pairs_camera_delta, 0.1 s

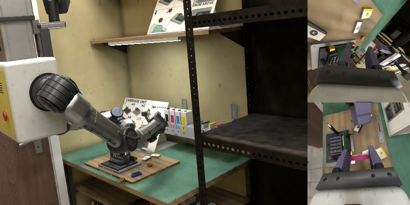R -57 192 1839, -45 53 72, 75 -21 63, 49. L -116 197 1939, 56 72 -42, 60 -69 -40, 38. Base. Camera 678, -10 -98 -20

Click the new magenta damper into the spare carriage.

R: position x=-50 y=-1 z=-3 rotation rx=-4.4 ry=+0.7 rz=-3.8 grip=-10 | L: position x=-22 y=-3 z=+22 rotation rx=+2.6 ry=-7.9 rz=+12.3
